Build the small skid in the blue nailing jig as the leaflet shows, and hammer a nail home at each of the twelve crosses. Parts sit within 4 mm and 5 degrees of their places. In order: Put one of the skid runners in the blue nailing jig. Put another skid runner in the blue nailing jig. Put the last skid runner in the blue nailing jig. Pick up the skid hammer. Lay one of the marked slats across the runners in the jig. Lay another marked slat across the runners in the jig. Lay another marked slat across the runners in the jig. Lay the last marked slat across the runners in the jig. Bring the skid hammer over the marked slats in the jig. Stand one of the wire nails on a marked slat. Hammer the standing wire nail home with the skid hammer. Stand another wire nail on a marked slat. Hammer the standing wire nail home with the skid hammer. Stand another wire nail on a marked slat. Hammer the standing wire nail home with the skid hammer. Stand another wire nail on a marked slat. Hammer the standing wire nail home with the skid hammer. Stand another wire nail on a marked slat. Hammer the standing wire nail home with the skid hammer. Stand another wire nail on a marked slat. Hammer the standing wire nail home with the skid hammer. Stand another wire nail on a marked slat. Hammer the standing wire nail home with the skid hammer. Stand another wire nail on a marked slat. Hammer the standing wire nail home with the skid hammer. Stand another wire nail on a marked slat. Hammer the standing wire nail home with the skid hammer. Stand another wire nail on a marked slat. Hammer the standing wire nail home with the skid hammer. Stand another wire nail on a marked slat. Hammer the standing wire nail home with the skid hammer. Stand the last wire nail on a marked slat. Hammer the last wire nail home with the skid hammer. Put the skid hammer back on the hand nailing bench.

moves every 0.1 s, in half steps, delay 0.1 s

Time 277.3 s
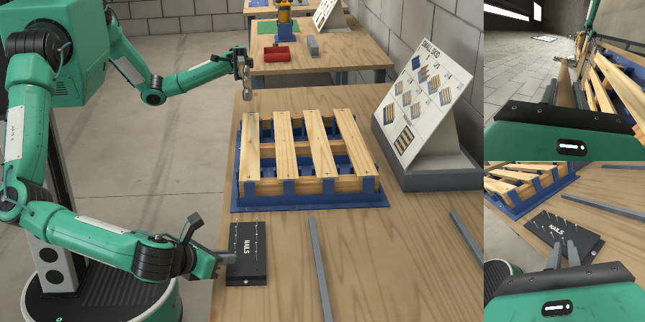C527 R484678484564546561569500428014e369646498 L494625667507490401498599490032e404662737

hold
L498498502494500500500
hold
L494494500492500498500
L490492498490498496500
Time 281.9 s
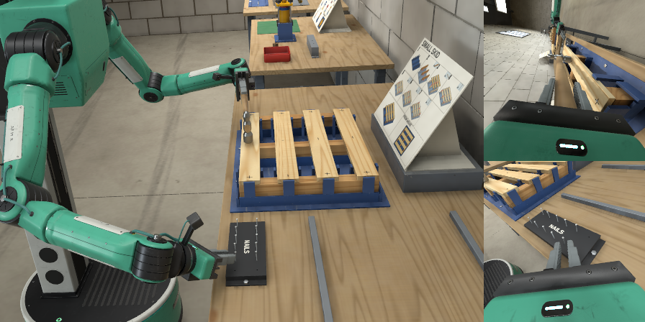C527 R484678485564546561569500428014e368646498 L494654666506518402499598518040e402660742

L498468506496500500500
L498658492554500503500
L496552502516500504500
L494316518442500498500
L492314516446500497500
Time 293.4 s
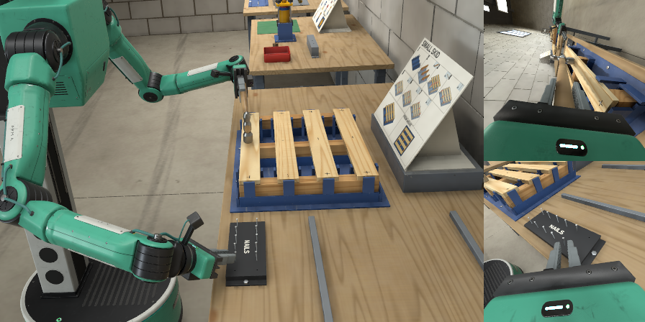C527 R484678485564546561569500428014e368646498 L493644666507512401498599511034e402660743

L494412506
L496492504494500500500
hold
hold
L498494504492500500500
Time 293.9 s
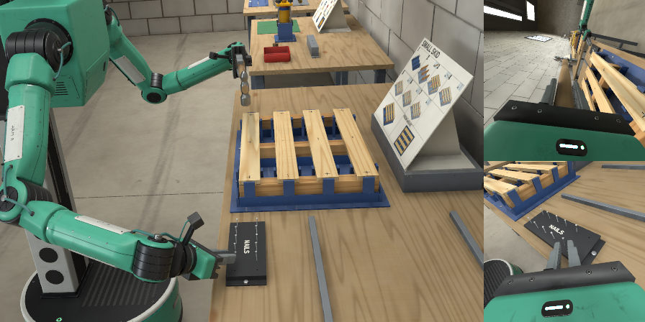C527 R484678485564546561569500428014e368646498 L493626667506497400499600497032e404661740

L500518506498500500500
L500652502540500503500
L498742502572500504500
L496554504514500502500e494494512
L496342504454500499500
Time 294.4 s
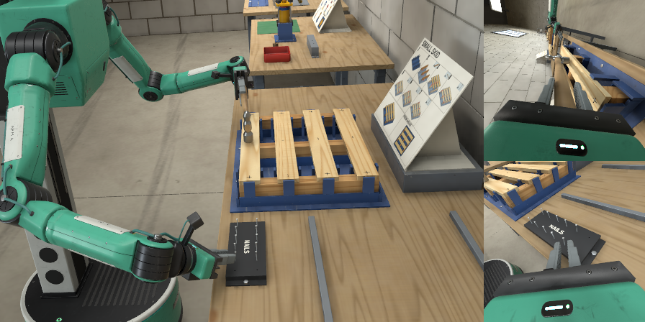C527 R484678485564546561569500428014e368646498 L493654667506520402498598520042e402660744

L498464500502500500500
L496658500558500502500
L496550506516500504500
L498340508454500497500
L498466502498500500500
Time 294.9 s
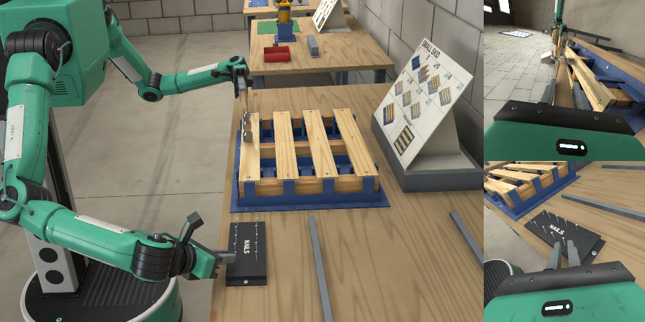C527 R484678485564546561569500428014e369646498 L493644668506511401498599511034e401660743

L496658500554500503500
L496548504514500502500
L498316506444500498500
L496310504450500497500
L494414504
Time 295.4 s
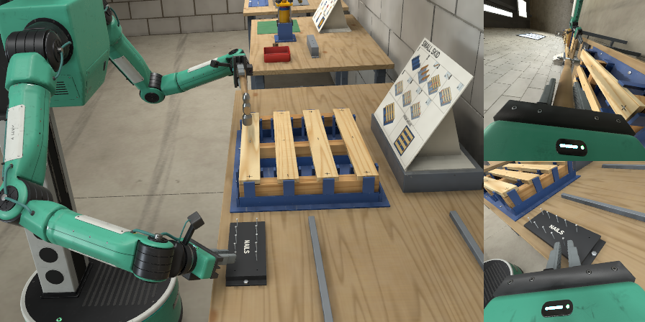C527 R485678485564546561569500428014e369646498 L493629667506498400499600498032e403661741

hold
hold
L498496502492500500500
hold
L496494502
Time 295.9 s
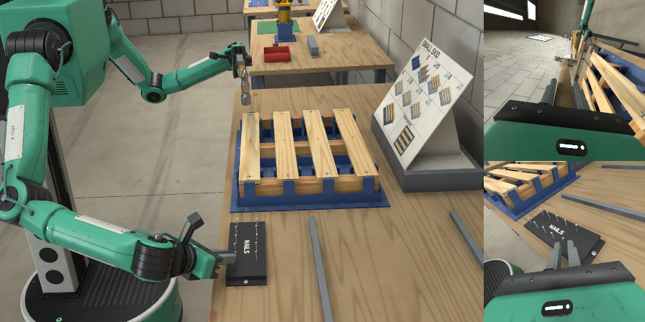C527 R484678485564546561569500428014e368646498 L493626668507495400499600495032e404660740

hold
L498578502520500499500
L500728498568500502500
L498670500550500503500
L496400504464500499500
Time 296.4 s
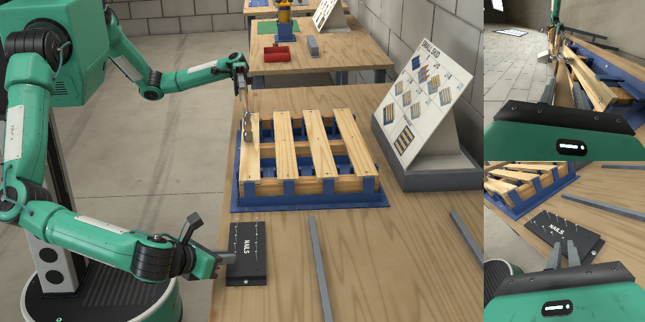C527 R484678485564546561569500428014e368646498 L493653667506523403498597523042e402659744

L496372504464500499500
L496592502536502501500
L496636502544500503500
L498400506470500499500
L498288506438500498500
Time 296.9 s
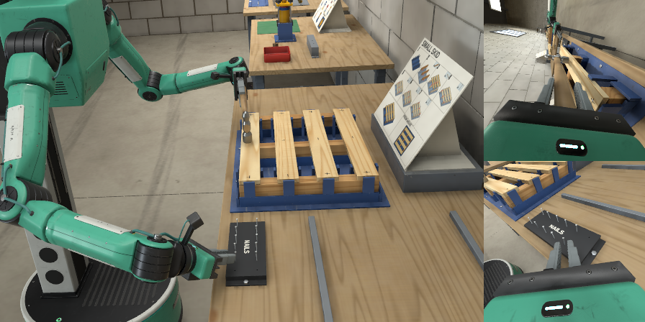C527 R484678485564546561569500428014e368646498 L492650667506517402498599517035e401660744

L496358506464502497500
L496456504488500498500
hold
hold
L496496502494500500500
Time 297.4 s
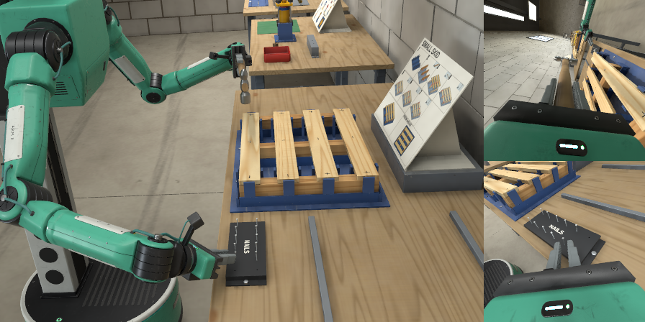C527 R484678485564546561569500428014e368646498 L493625668506495400499600495032e404661740

R498498502
R504500508 L498494502490500498500
R510504516500502498500
R513506520
R510506518
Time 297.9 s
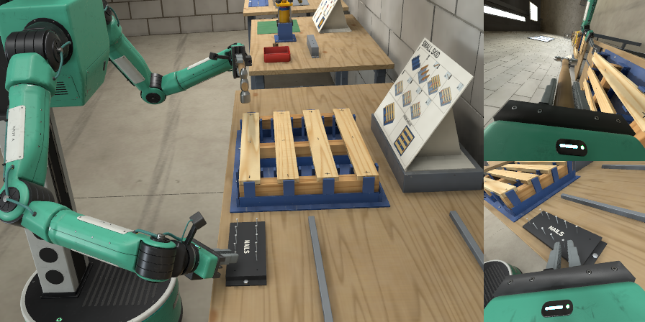C527 R486679487565545561568500427014e369646499 L493625668506494400499600494032e404661739

R504504510
R500506504
R498506502
R498504502
hold
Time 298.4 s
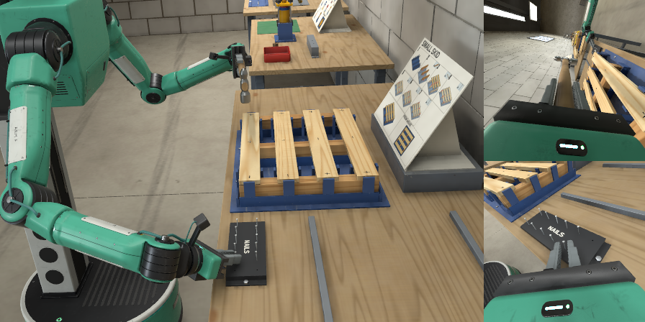C527 R487682488565545561568500427014e370648500 L493625668506494400499600494032e404661739

hold
R498496502
R498494500
R496490498
R494490496
hold
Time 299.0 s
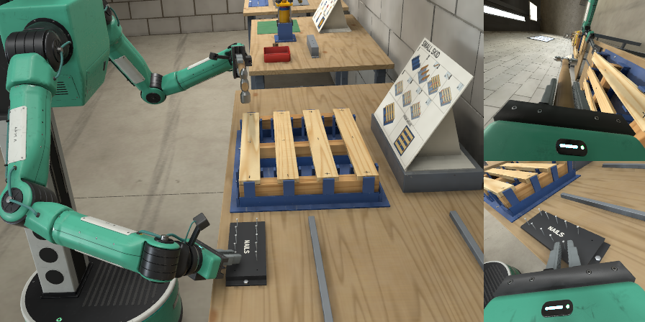C527 R487681488565545561568500427014e370647500 L493625668506494400499600494032e404661739

R498500500
R498504502
R498504502
hold
hold
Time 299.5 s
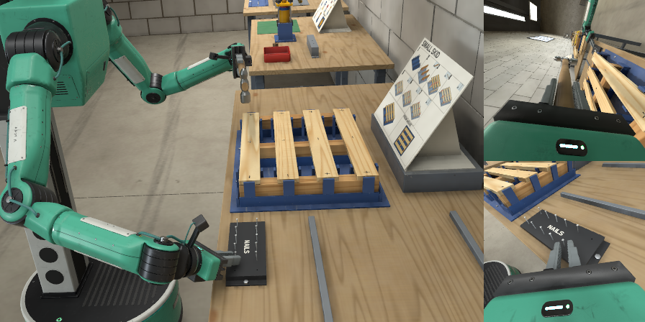C527 R487682487565545561568500427014e370647500 L493625668506494400499600494032e404661739

R498498502500500500497
R498498502500500500496
hold
R498498502500500500497
hold
R498496502500500500497
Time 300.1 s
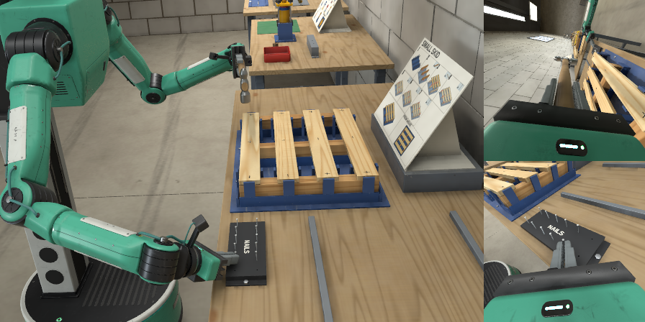C527 R487682488565545561568500427004e370647500 L493625668506494400499600494032e404661739

hold
hold
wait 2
R498498502500500500508
hold
hold
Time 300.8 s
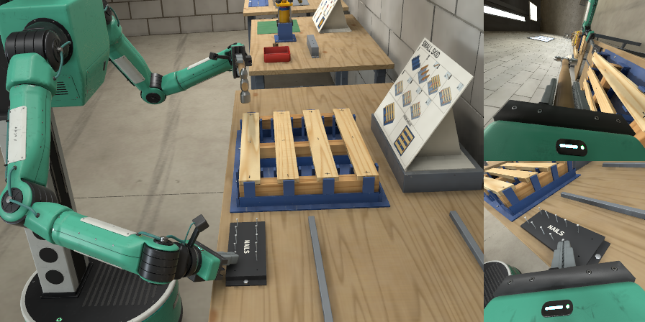C527 R487682488565545561568500427001e370647500 L493625668506494400499600494032e404661739

R498496502500500500508
hold
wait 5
R498496502498500498514
R498496502498500498512
R498496502500500500500
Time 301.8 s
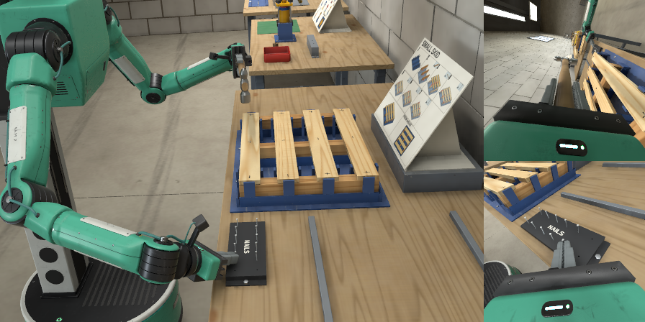C527 R487681488565545561568500427009e370647500 L493625668506494400499600494032e404661739

hold
hold
R498498502
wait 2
R500494504
R502488506
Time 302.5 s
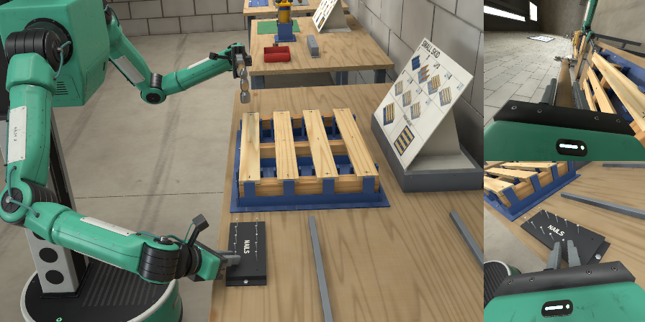C527 R487681488565545561568500427014e370647500 L493625668506494400499600494032e404661739

hold
R500496502
R498502502
R498502502
hold
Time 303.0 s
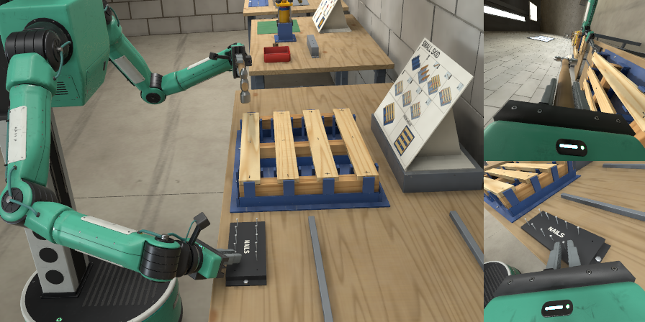C527 R487681488565545561568500427014e370647500 L493625668506494400499600494032e404661739

R498498502
hold
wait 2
R498498502500500500497
R498498502500500500496
hold
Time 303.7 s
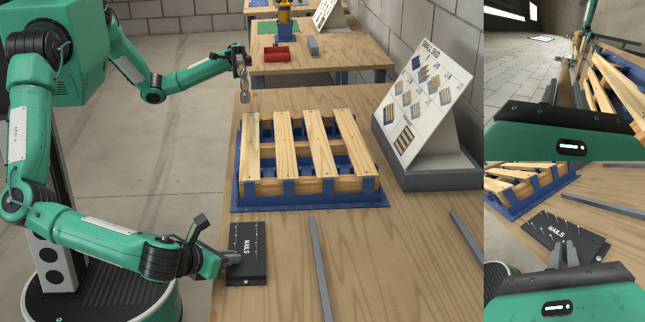C527 R487681488565545561568500427009e370647500 L493625668506494400499600494032e404661739

R498496502500500500497
hold
R498496500500500500497
hold
R498498502
